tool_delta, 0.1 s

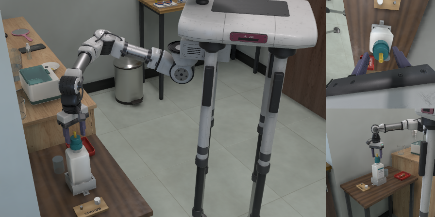R -327 959 1345, 0 100 0, -67 0 -74, 62. Base. Camera 1204, 0 53 85, 100 -1 0

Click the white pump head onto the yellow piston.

R519504477500500480482 B500500500
